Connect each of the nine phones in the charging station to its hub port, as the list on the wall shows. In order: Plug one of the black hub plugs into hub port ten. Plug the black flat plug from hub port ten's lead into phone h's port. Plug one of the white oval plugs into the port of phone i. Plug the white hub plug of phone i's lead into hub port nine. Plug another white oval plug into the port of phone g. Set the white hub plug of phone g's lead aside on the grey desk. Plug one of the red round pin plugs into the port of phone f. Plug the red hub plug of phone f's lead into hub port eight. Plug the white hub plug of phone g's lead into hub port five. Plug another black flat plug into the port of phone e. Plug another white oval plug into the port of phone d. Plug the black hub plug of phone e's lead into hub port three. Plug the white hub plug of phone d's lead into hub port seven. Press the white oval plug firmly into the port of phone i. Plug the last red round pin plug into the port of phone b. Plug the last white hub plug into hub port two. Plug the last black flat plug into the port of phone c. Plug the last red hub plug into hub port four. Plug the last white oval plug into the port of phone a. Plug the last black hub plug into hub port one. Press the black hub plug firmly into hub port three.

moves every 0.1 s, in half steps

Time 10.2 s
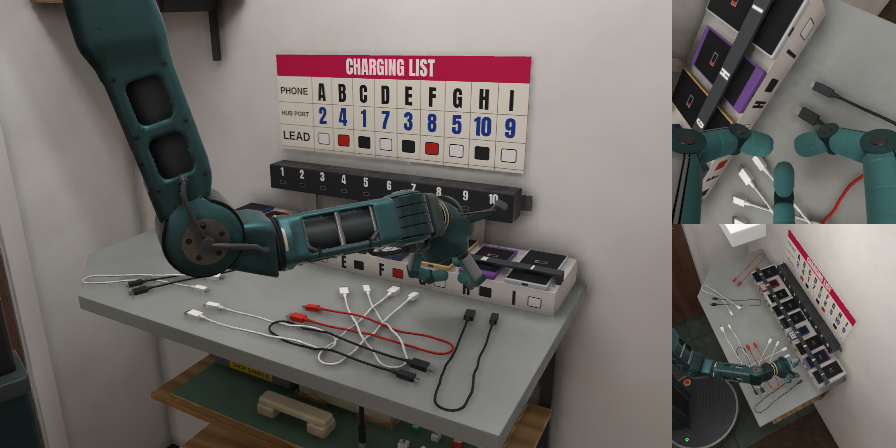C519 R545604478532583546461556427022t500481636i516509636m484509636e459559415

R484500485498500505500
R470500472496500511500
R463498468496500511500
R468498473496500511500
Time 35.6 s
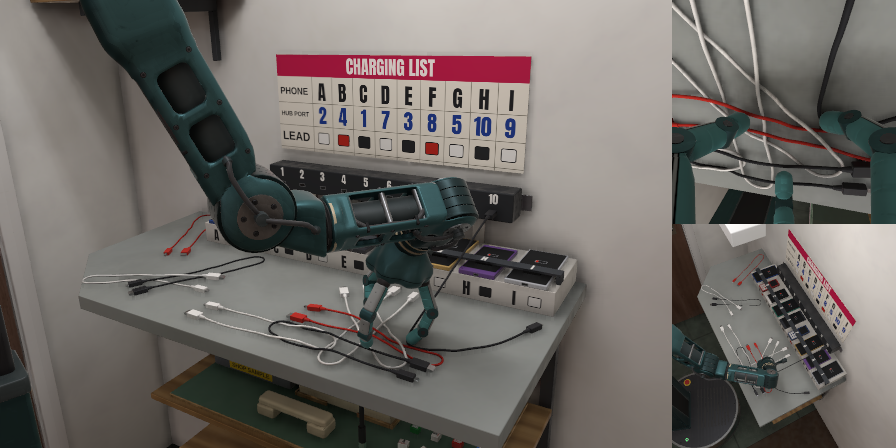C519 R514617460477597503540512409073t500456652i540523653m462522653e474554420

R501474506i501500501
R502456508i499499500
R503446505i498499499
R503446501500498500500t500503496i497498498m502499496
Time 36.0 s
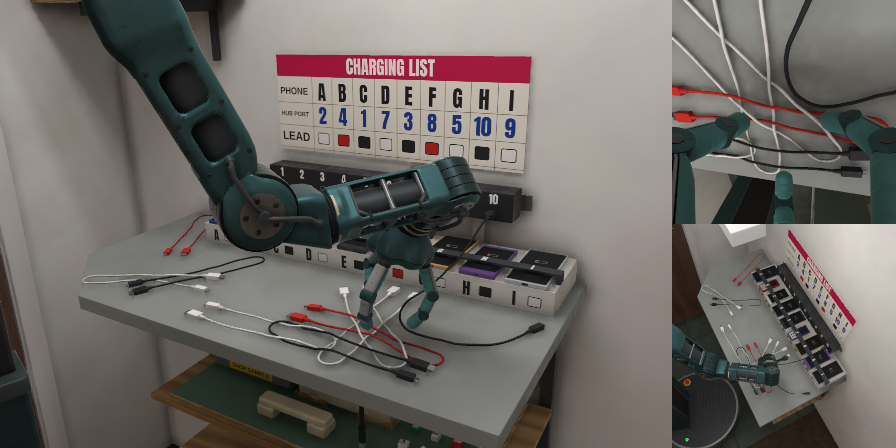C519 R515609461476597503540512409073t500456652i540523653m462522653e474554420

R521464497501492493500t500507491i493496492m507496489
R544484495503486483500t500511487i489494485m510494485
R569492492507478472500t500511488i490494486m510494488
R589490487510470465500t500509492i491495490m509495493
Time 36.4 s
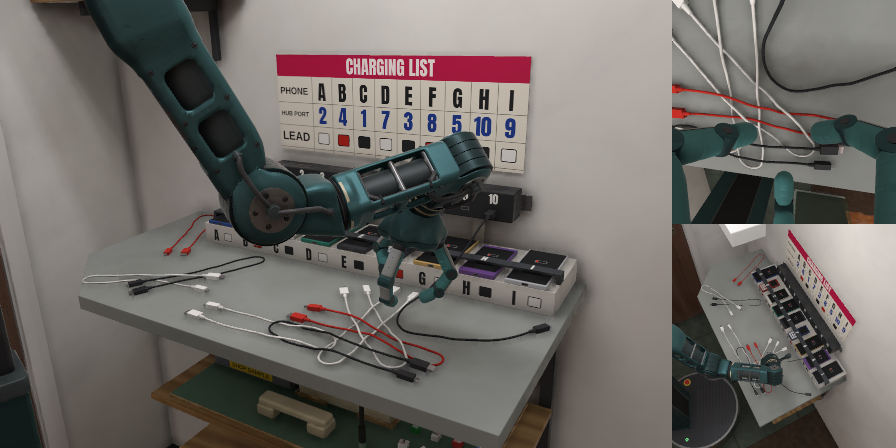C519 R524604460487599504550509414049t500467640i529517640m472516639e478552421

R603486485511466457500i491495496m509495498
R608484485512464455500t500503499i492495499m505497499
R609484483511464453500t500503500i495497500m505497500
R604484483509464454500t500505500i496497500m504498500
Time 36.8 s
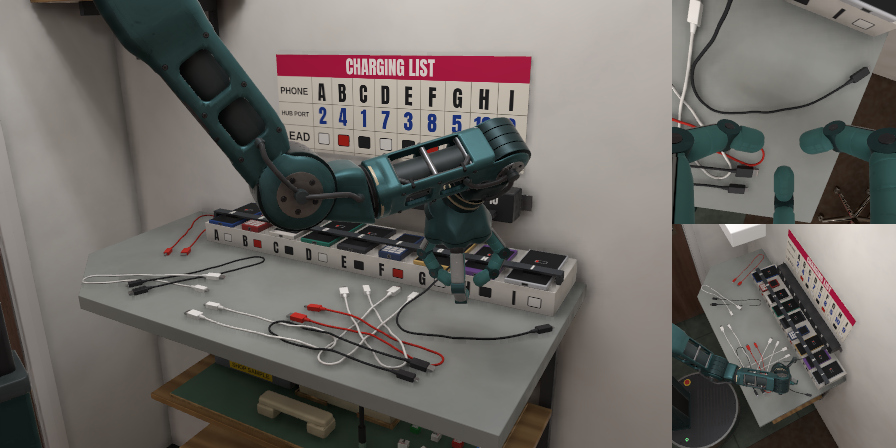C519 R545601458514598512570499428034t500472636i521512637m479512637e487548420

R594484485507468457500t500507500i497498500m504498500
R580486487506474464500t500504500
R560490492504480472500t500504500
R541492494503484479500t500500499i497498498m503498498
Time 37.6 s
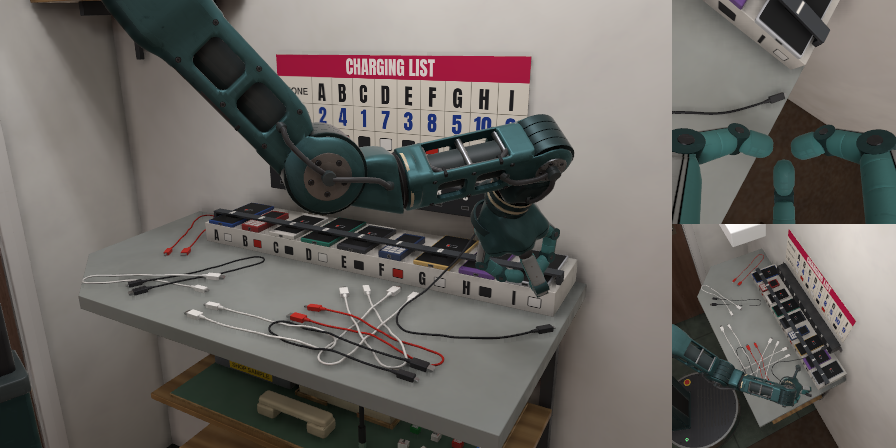C519 R569597454542587526582475449019t500480635i515508636m485508635e494543418

R498502501
R498512501e497512499
R500528500e497528499
R500542500e497542499
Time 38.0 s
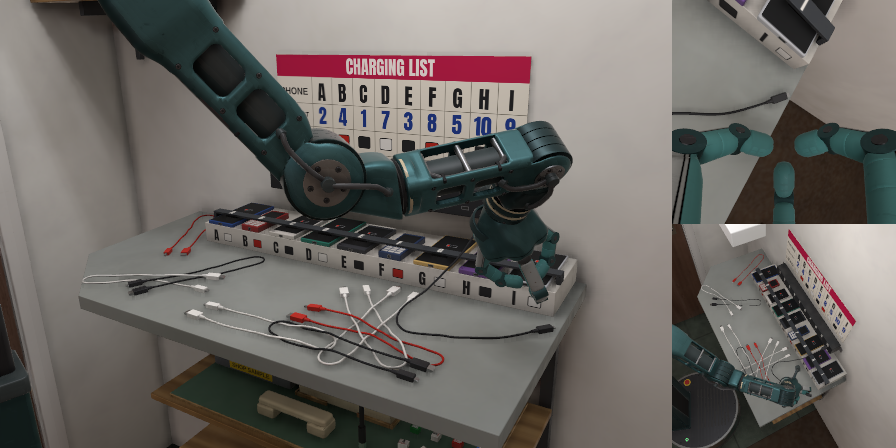C519 R569600454542587526582475449022t500481636i517510636m484509636e494546418

R500546500e497546499
R500546500e497544499
R500538500e498542501
R500524500e500532500
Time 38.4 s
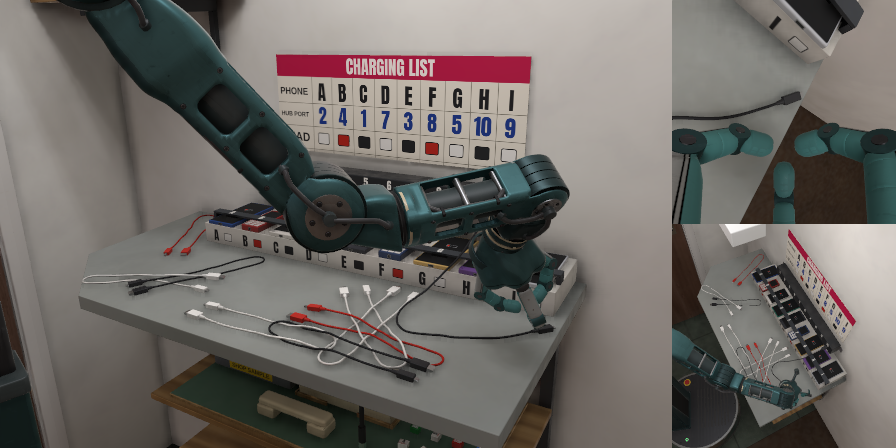C519 R569610454542587526582475449022t500481636i517510636m484509636e494555418

Re498512501
hold
hold
hold
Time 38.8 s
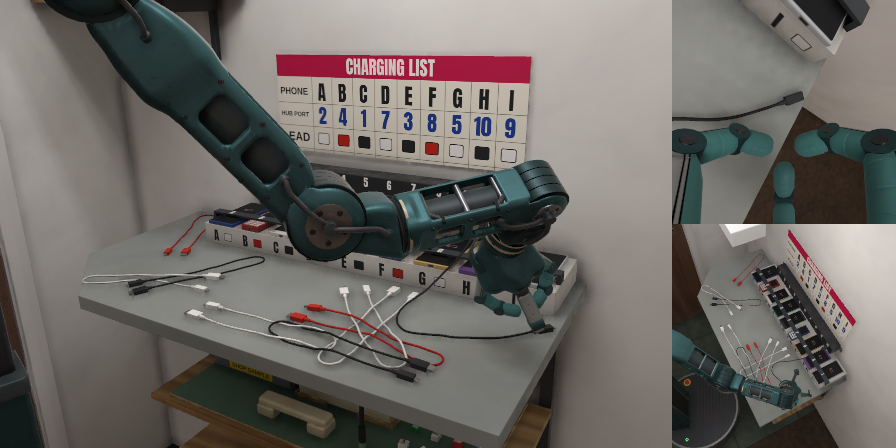C519 R569611454542587526582475449022t500481636i517510636m484509636e494557418

R510506513500502500500
R523512527500506500500
R531518534500516500500
R533522538502526499500
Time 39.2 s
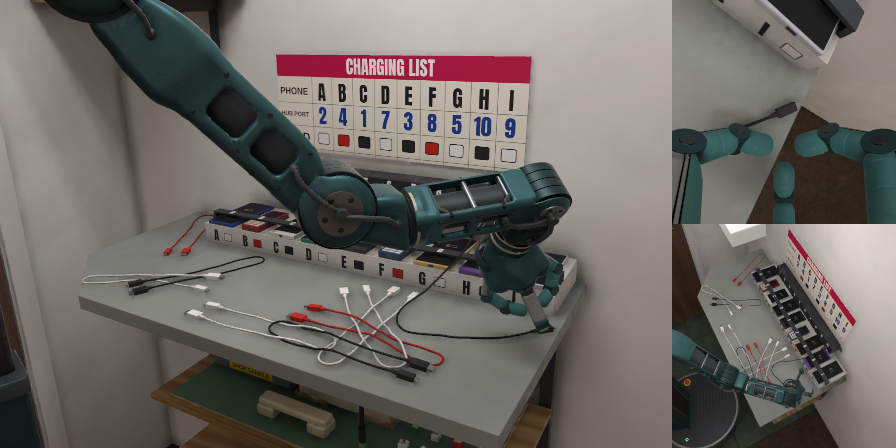C519 R573613459544587523579475444022t500481636i517510636m484510636e498553421

R527522534502530499500
R520522524499528498500
R514526516499522498500
R509532514502514499500
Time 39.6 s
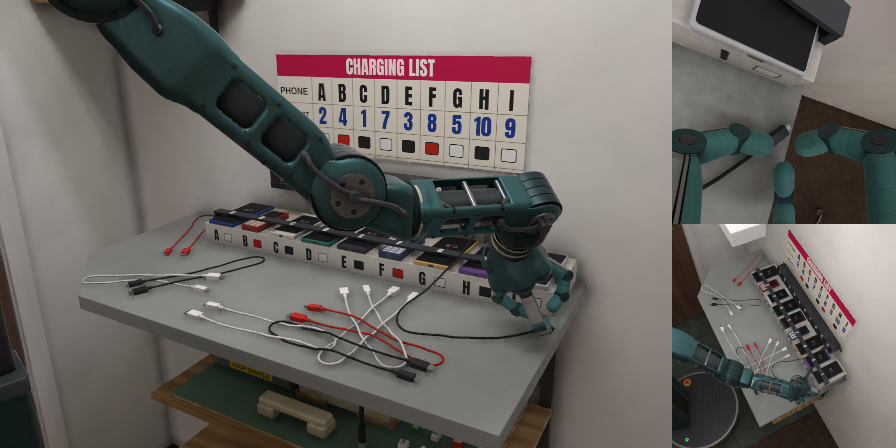C519 R578619464548587514566475430022t500481636i517510636m484510636e500550425

R506528508
R503522503t500503500i498499500m502499500
R502512499500500500500t500505500i496498500m504498500
Rt500505500
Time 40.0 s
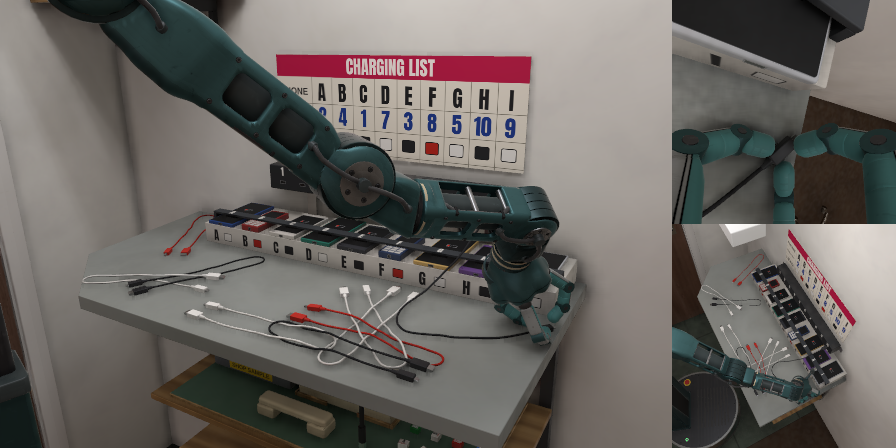C519 R579623465549586513564475428018t500483636i516509636m485509636e503547427

Rt500504500i496498500m503498501
Rt500499500i496498500m501499500
Ri496498500m499500500
Ri496498500
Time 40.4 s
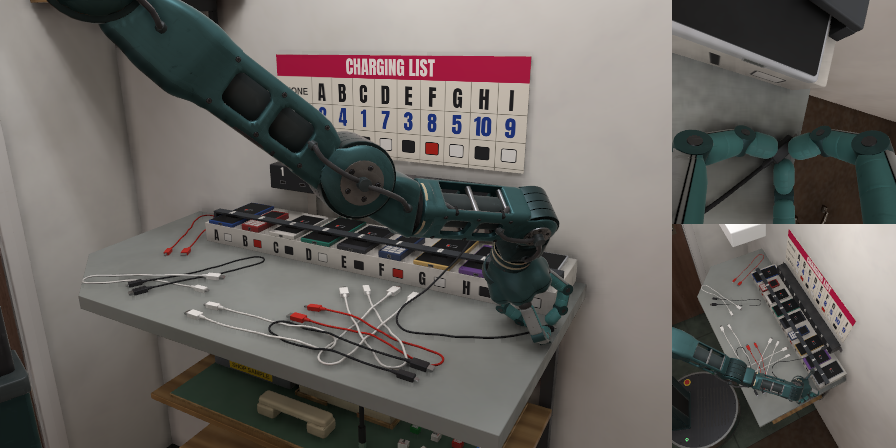C519 R579623465549586513564475428013t500484637i511506636m486508636e503547427

R498504501i496498500
Ri496498500
Ri496497500
Rt500502499i498499498m501499499
Rt500504498i496498497m504498498
Ri497498497
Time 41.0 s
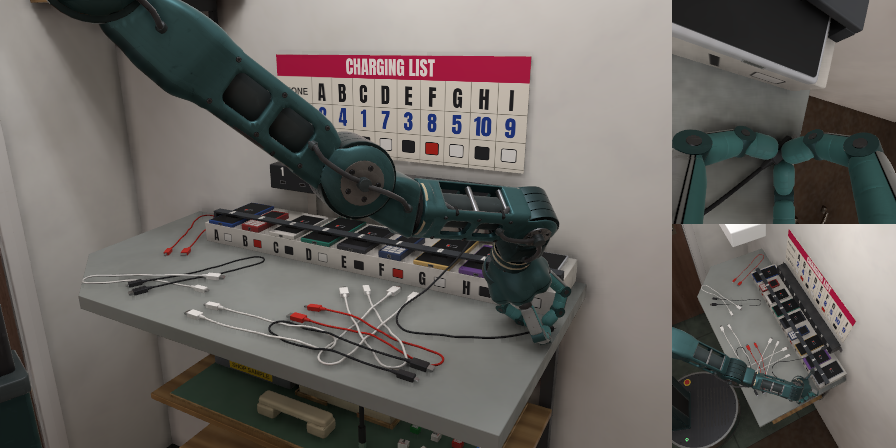C519 R579623465549586513564475428008t500485636i506503635m486508636e503547427

Rm504497498
Rt500504498i498499498m505497497
Ri497499499m506497497
Rt500505497i497498498m507496496
hold
Rt500506496i498499498m508495495
hold
Rt500507496i497499498m509495494
Rt500508495m510494493
Ri497498498m511494493
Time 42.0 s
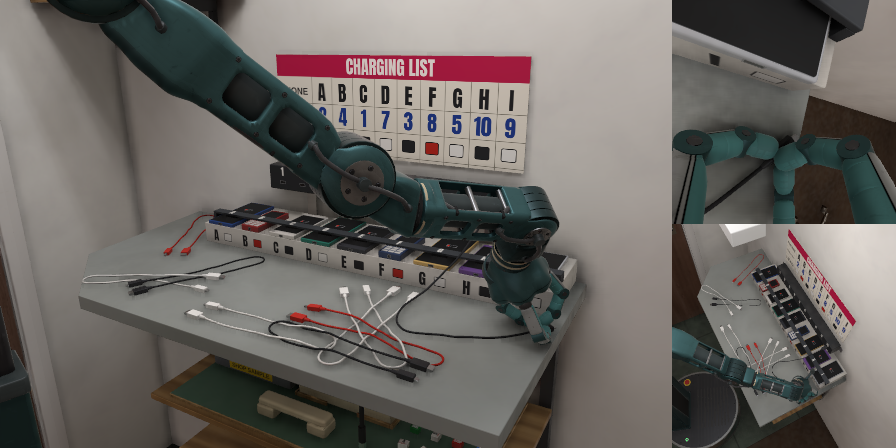C519 R579623465549586513564475428004t500485636i500500631m487508636e503547427

Rt500509494i497498498m511493492
R497498499m512493491
R497490499i497498498m513493491
R498474501501494502500i498499498
R495460503503488501500t500506496i502501502m508495495
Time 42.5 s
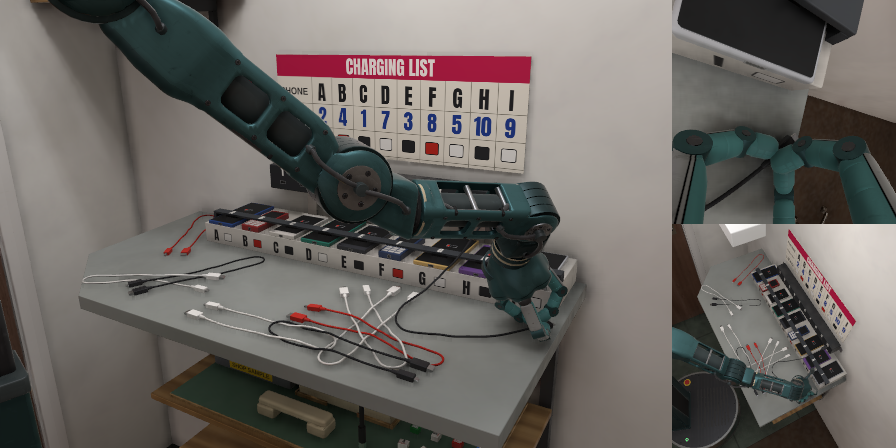C519 R579620465548587514566476429005t500485637i497499629m487508636e502549426

R475452514503474501500t500505497i504502503m507496496
R453452526501462502500t500506496m507496494
R435458536501456502500t500507495i501500500m509495493
R425470543503454501500t500508494i498499498m510494492
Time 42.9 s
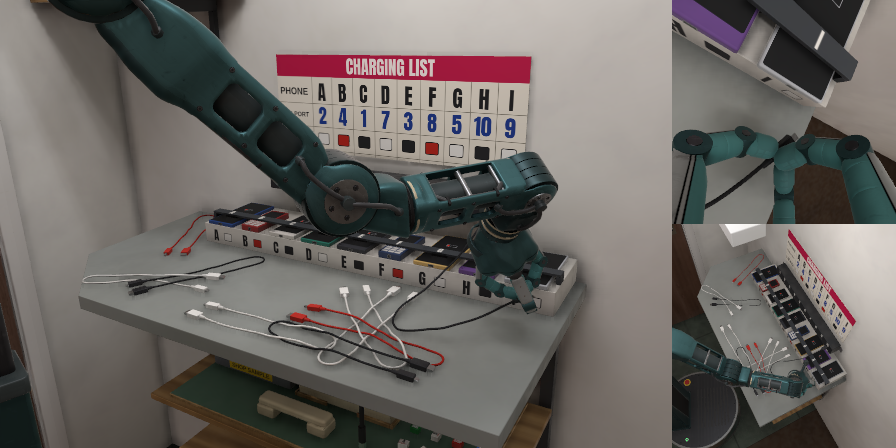C519 R570610470542587527582477447004t500485637i500500631m487508636e497553426

R418480547503454501500t500509494i496498497m512493491
R420490546502454499500t500510493i496498497m513493490
R438502546501458497500t500511492i495497496m514492489
R460512547501464497500i497498497
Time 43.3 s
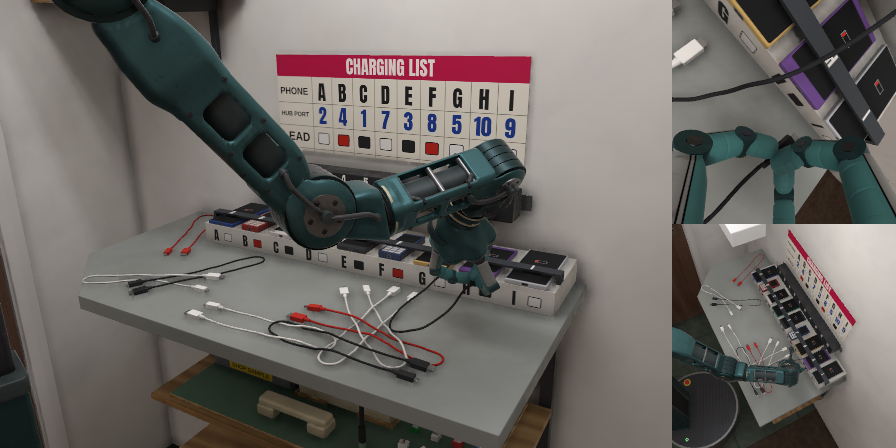C519 R553608481532586540594476476006t500485637i497498629m487508636e491557428

R485516540501476497500t500510493i499500499m512493490
R505514531501488497500t500506496i505503504m508495494
R512510521t500505496i506504505m507496495
R509506514500498500500
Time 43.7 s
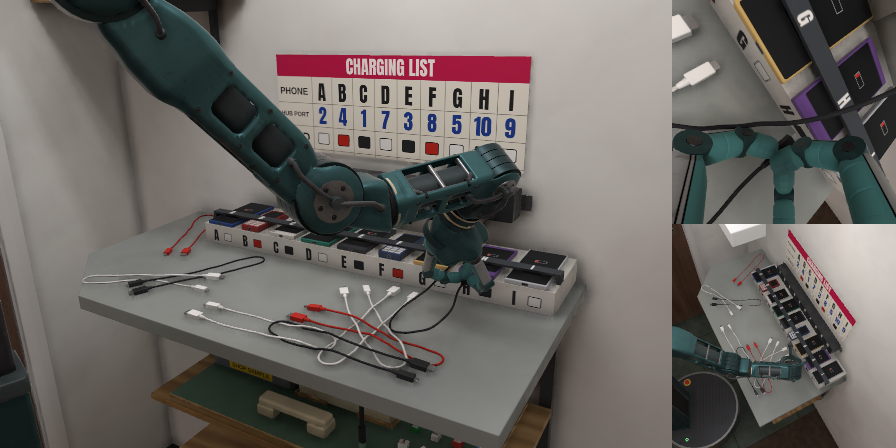C519 R552610488528585544596475487006t500485637i497498629m487508636e493554432

R503504507t500507497i502501503m508495496
Ri500500501
hold
hold
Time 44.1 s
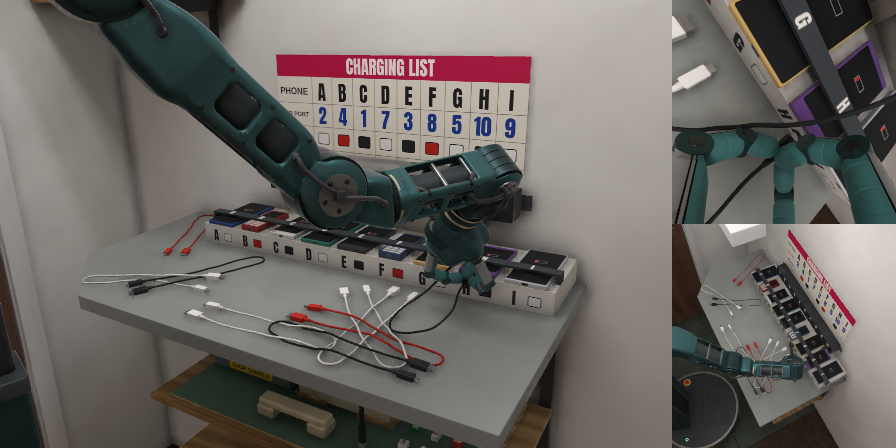C519 R553611489528585544596475488004t500486638i500500632m487508638e494553433

R504498500t500508495i498499499m509495493
R510496502499500498500
R509498505m510494493
R505498506i498499499
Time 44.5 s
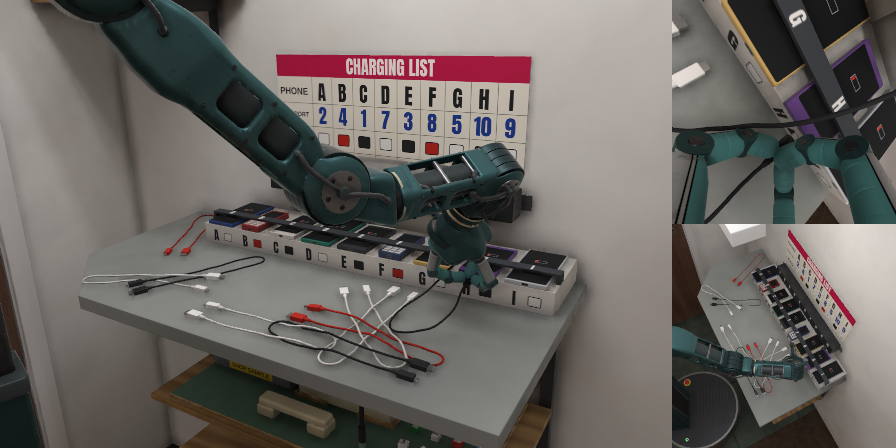C519 R554611489529585544596474488003t500486638i500500632m487508638e495552433

hold
R501498502
R501500502
R501502502
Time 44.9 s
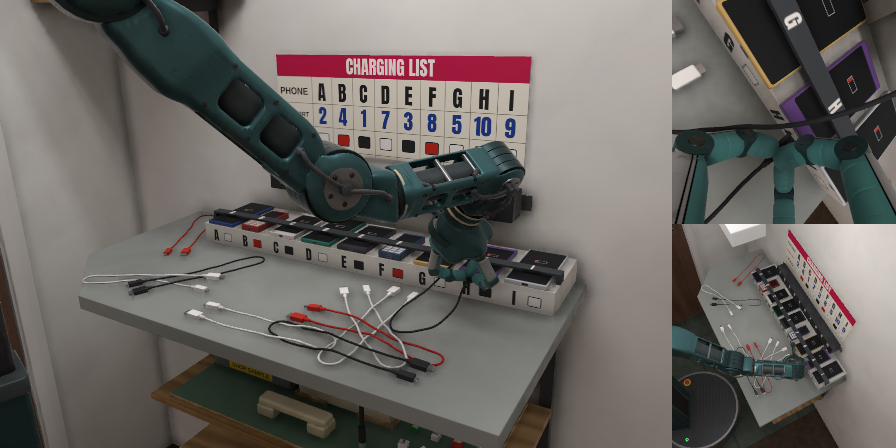C519 R555611490529585544596474488004t500486638i499500632m487508638e496551434

R501502502
R502500504
R503498505
hold
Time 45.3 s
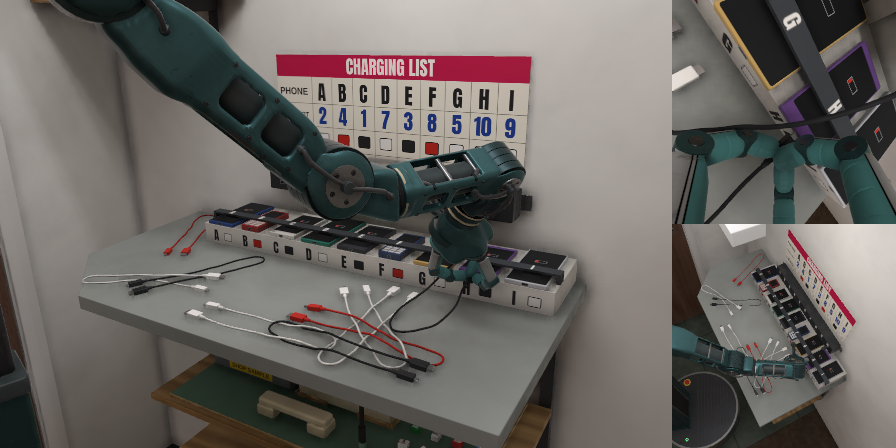C519 R555611490529585544596474488004t500486638i499500632m487508638e496550434

R502500504t500509494i498499498
Rt500510493i496498497m512493491
Rt500511493i495497496m514492490
Rt500513491i494497495m515491488
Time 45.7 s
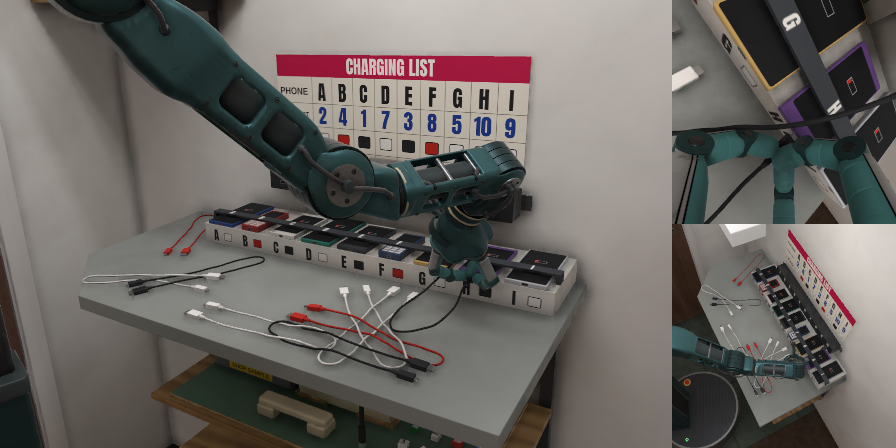C519 R555611491529585544596474488005t500486638i498499631m487508638e497550434

Rt500514490i494496494m517490486
R503500501
R501500497i498499498m517490487
R497500495t500514491i500500501m516491488
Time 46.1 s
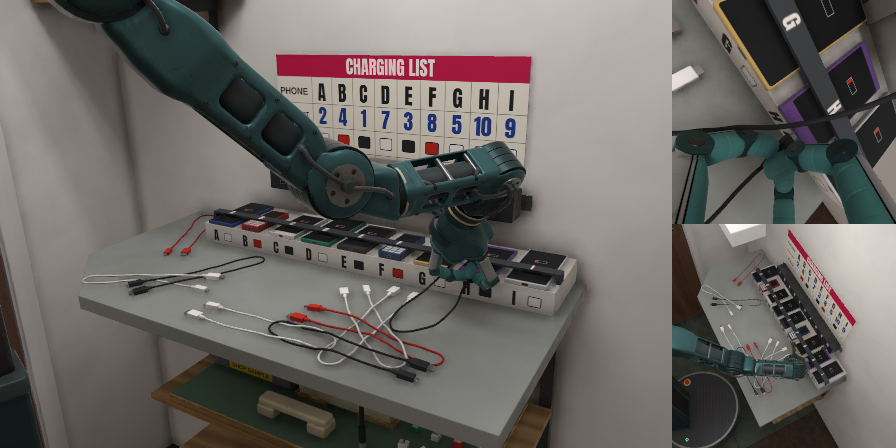C519 R555611490529585544596474488009t500486638i492496626m487508638e496550434

R495502489t500512493i502501504m514492490
R492500488t500509495i505503506m511494493
R490500489t500508495i506503506m510494494
R495498494
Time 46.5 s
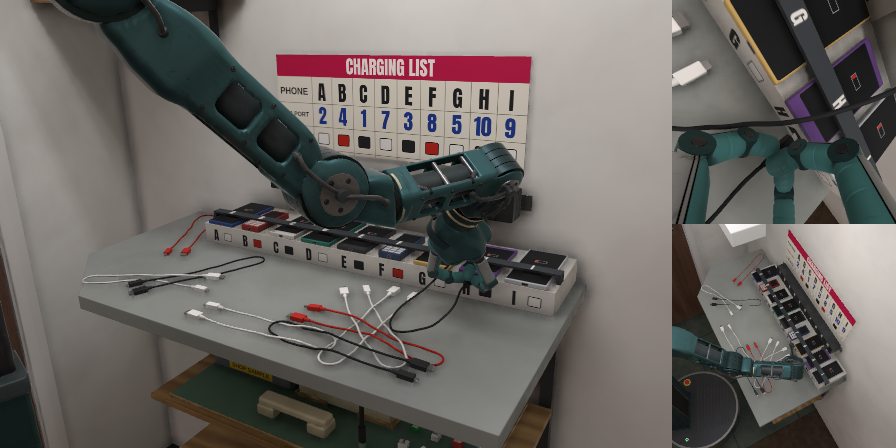C519 R554611489529585544596474488008t500486639i494496629m486508638e494553433

R497500497
hold
hold
R501500502501498497500
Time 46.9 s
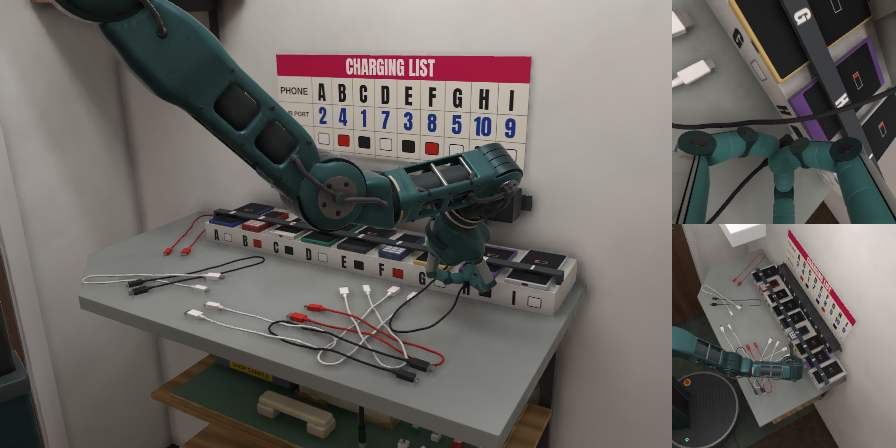C519 R553611488529585544596474488006t500486639i496498630m487508639e494553432

R502500504504498494500
R501500506503498492500
R502500508503496492500
R503500507
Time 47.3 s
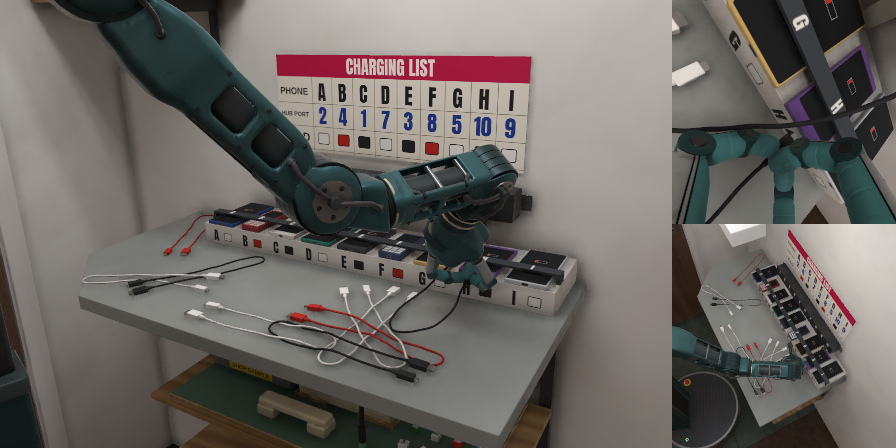C519 R554611490532582547594469490006t500486639i496498630m487508639e493554432

R504500505t500509494i502501502m511494493
R504498505
hold
hold
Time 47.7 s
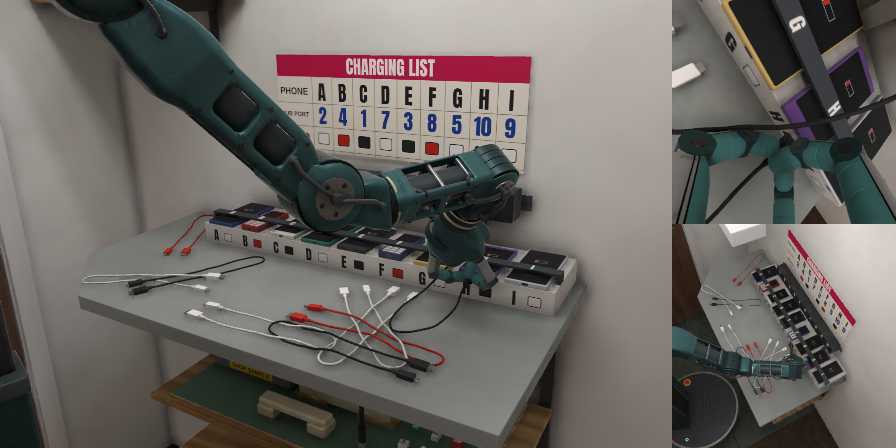C519 R554611490532582547595469490006t500486639i496498630m487508639e493554433

R500502500
R502502504
R503500505
R504498505
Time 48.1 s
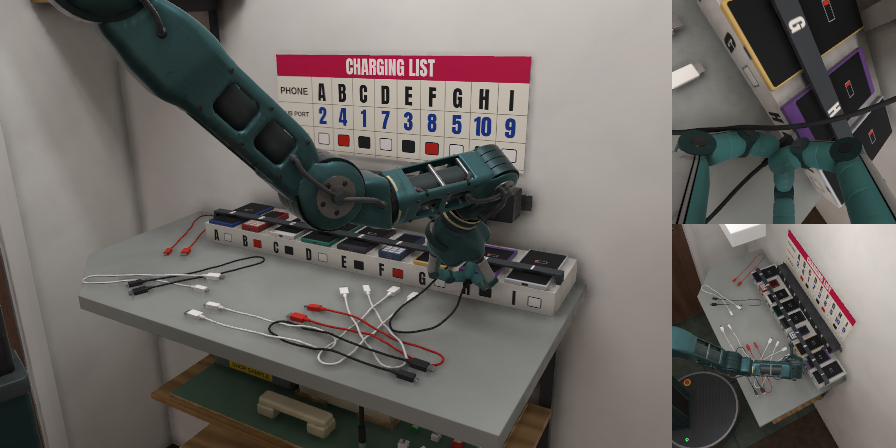C519 R555611491532582547595469490006t500486639i496498630m487508639e494553433

Rt500510493i500500501m512493491
Rt500511492i499500500m513492490
R502500504t500512491i498499499m515491488
Rt500513490i497498498m516491487
Rt500514490i497498497m517490486
Rt500517488i495497495m520488483
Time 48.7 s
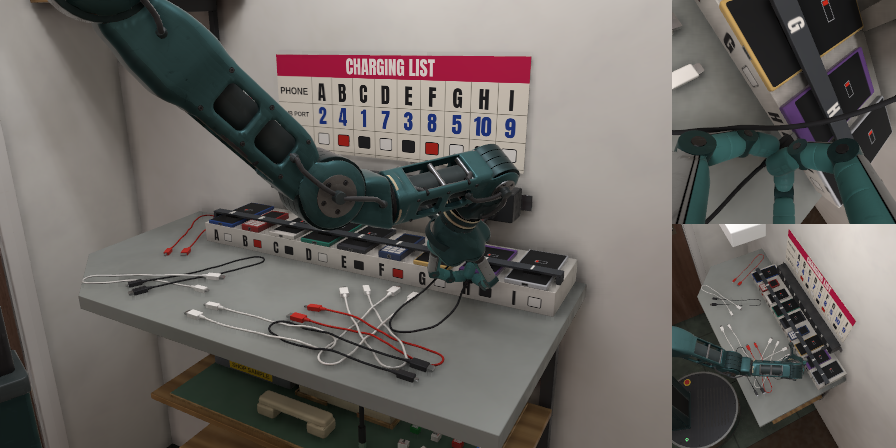C519 R555611491532582547595469490008t500486639i494496629m487508639e494553433

Rt500519485i493496493m523487479
R503500505t500520484m524486478
R505500506i496498497
R507498510503500497500i499499500
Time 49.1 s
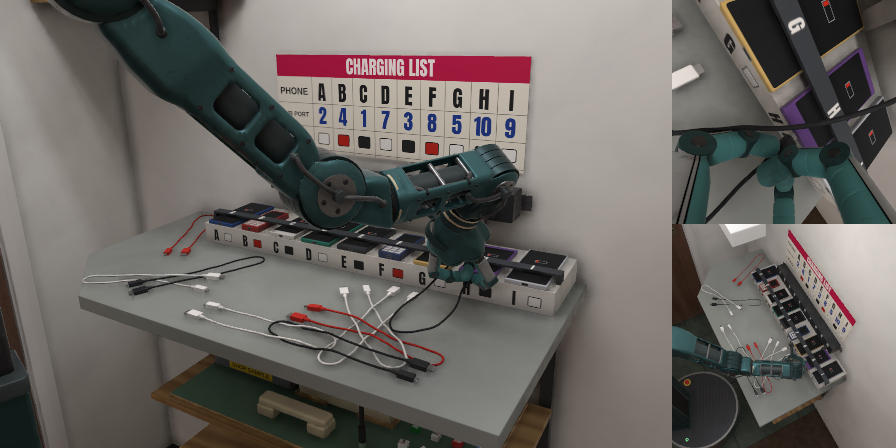C519 R555611491532583547595469490013t500487639i487493622m487508639e494553433

R507498510512500492500
R508498512522500485500
R508498512527500481500
R508496512527500481500
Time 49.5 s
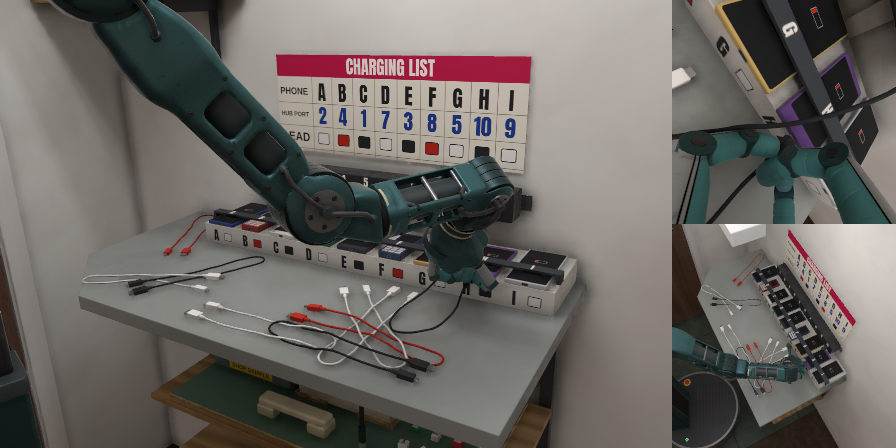C519 R555611491538574556592463486013t500487639i487492623m486508639e489558430

R510494513524500485500
R508498512517500490500
R508498512510500493500
R508498512505500496500
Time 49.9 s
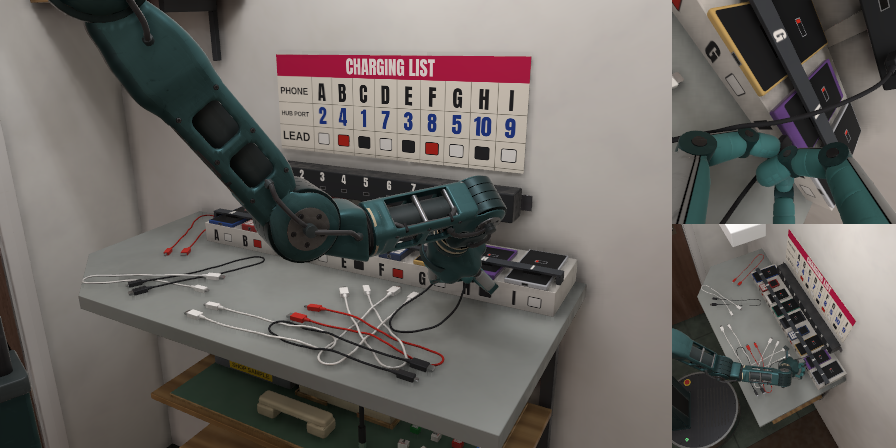C519 R556610492543563564589459481013t500487639i487492623m486508639e486561426

hold
hold
R505498506t500517486i502501502m523487480
R503500503t500508492i513507508m513492489
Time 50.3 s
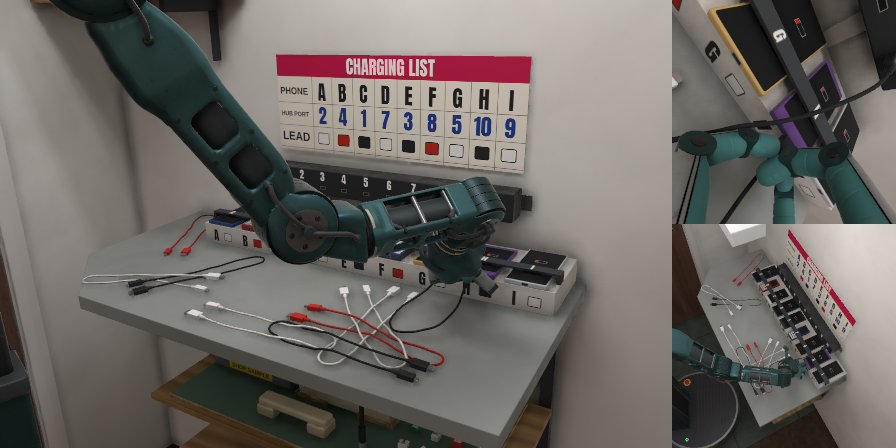C519 R555610492544563564589458481013t500487639i487493623m486508639e486561426

R503502501t500498496i525514512m501499495
Rt500494498i527516511m497502497
R498500501t500494498m496502498
R497498497t500494500m495503500
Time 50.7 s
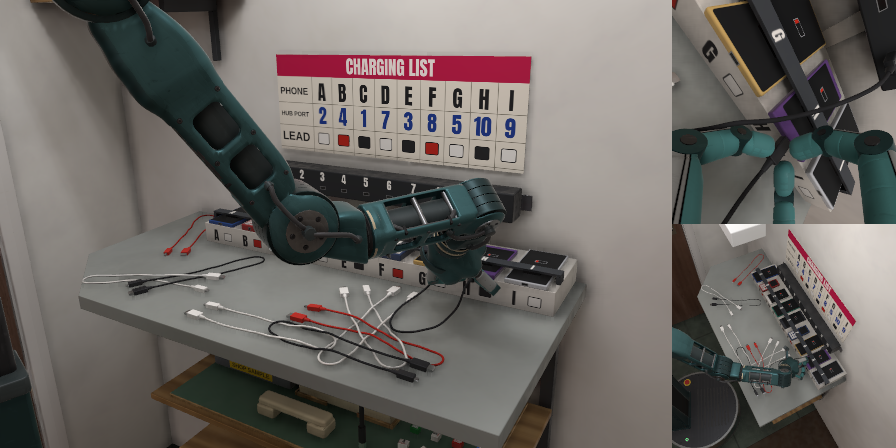C519 R556610492544562565589458481019t500481636i514508636m484509636e485561426

R495496494t500498500m498501500
R495496494m500500501
R498498496t500501500
hold
hold
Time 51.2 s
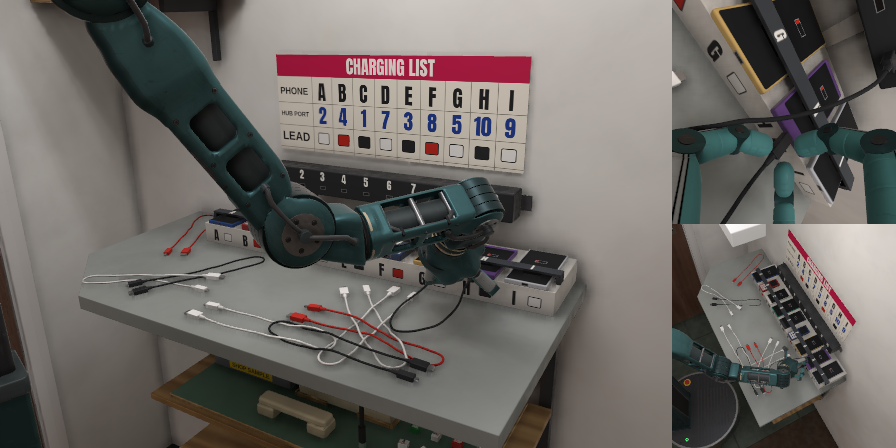C519 R555610491544562565589458481022t500480636i516510636m483510637e484562425

R500498500
hold
hold
R499492498
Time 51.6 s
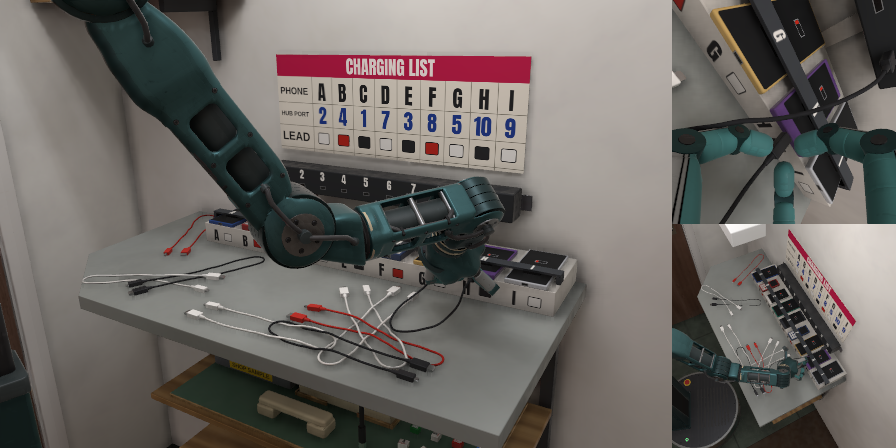C519 R555609491544562565589458480022t500480636i516510636m483510637e484562425

R498482496
R495470494
R491464491501502502500
R488474492503510507500
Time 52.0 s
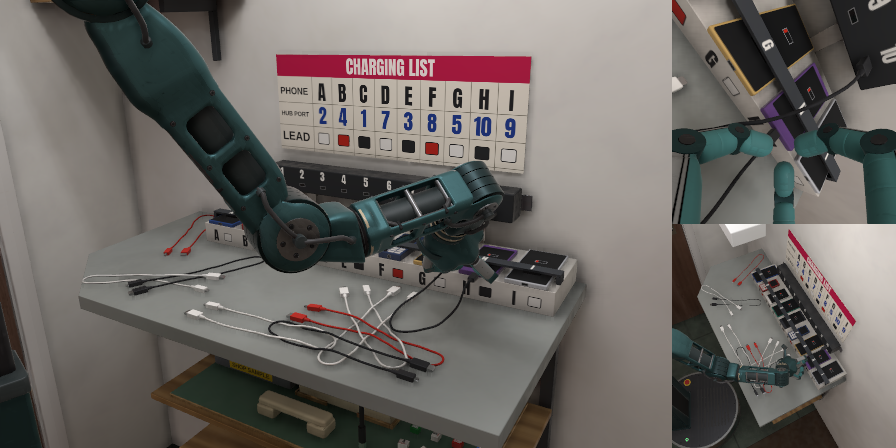C519 R554604489544562565589458480022t500480636i516510636m483510637e483563424

R483490497506522513500
R474496501507534521500
R466498503511544528500
R460496503513552534500
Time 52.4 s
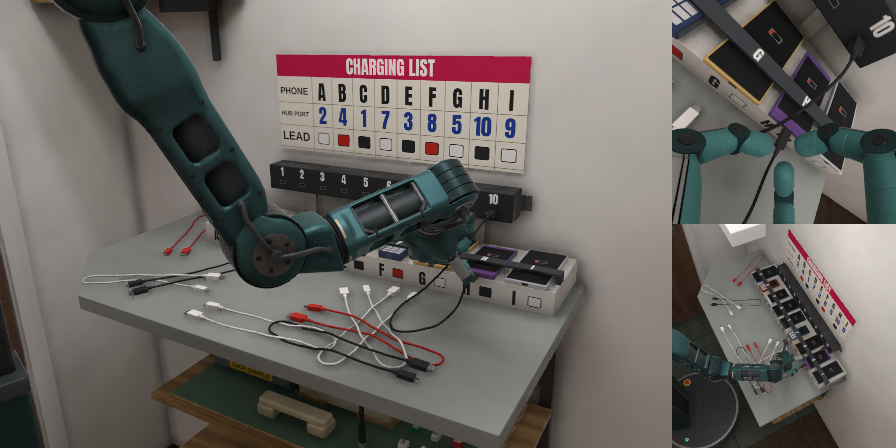C519 R548602489550567555585477452022t500480636i516510636m483510637e476567423

R457498502515554537500
R459500501517554536500
R460502503518554538500
R460506505518554538500
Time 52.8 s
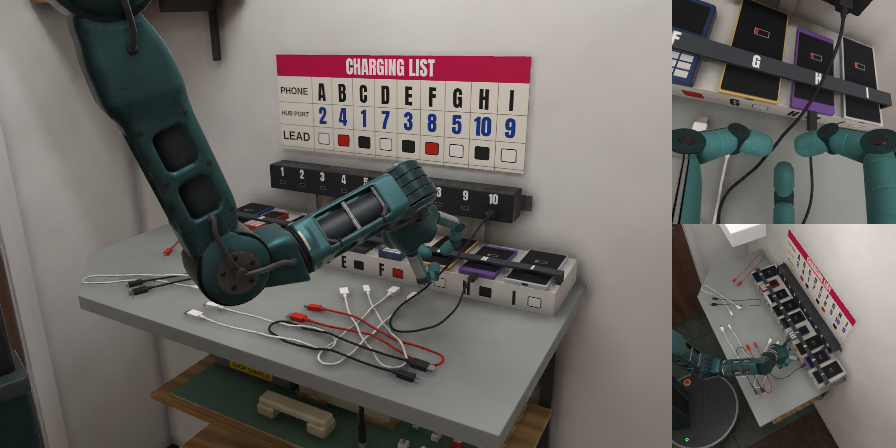C519 R539602489550576543560506420022t500480636i516510636m483510637e465571420

R462508504518554538500
R461510502519552537500
R460510503521552536500
R461512502521552536500
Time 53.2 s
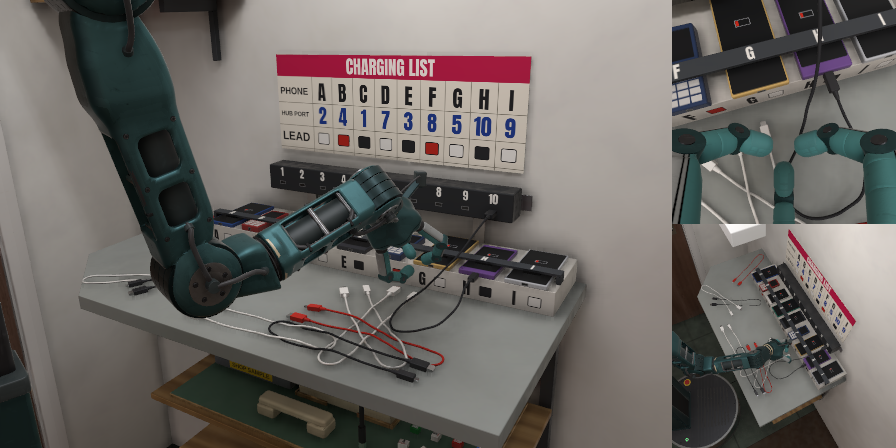C519 R530605490543583536519530407022t500480636i516510636m483510637e456573417

R461514502522552538500
R461516502524550537500
R464516503526548537500
R469518504524544533500
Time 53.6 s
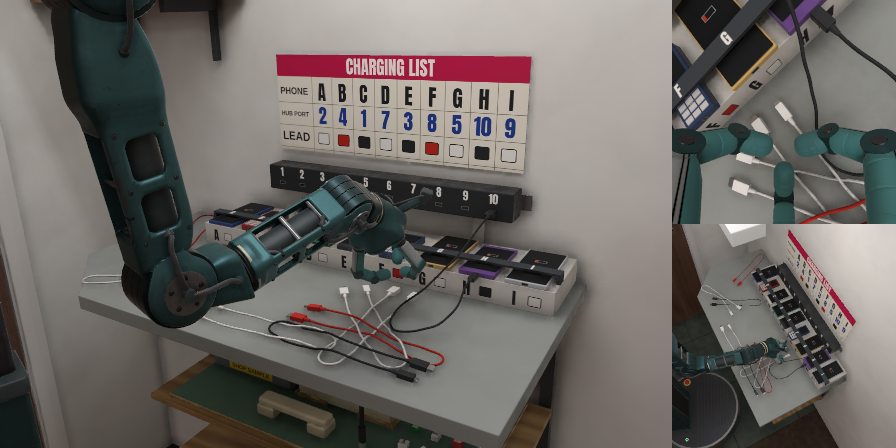C519 R522608491532587537475546415022t500480636i516510636m483510637e449574413

R473516504522536528500
R479512503516526521500
R486510502511518515500
R492506502508510507500
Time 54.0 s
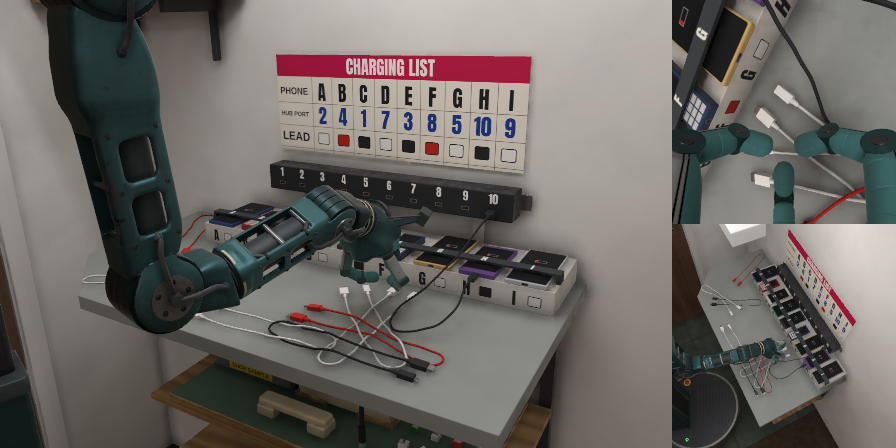C519 R518610491527587541455549426022t500480636i516510636m483510637e445575411

hold
hold
hold
R497502499495494509500t500495500i505503500m495503499
